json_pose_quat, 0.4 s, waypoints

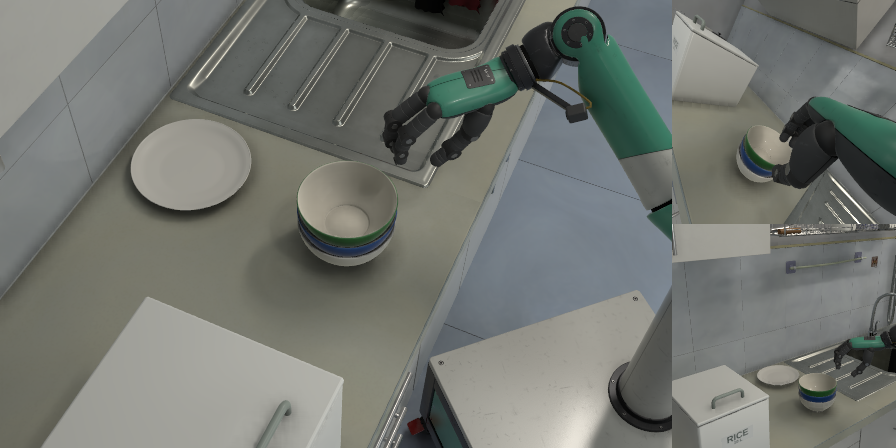R 338 -209 187, 41 -6 -91, 90 -12 42, 44, tips 21 26 153, 30 91 155, 6 90 154. Camera 769 575 1175, -22 -57 -79, -94 35 1
{"arm": {"position": [0.338, -0.209, 0.187], "rotation": [0.161, 0.735, 0.643, 0.141], "gripper": 0.044, "thumb": [0.021, 0.026, 0.153], "index": [0.030, 0.091, 0.155], "middle": [0.006, 0.090, 0.154]}}

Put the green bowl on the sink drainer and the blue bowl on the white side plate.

{"arm": {"position": [0.350, -0.210, 0.166], "gripper": 0.030, "thumb": [0.021, 0.032, 0.153], "index": [0.030, 0.086, 0.155], "middle": [0.006, 0.088, 0.154]}}
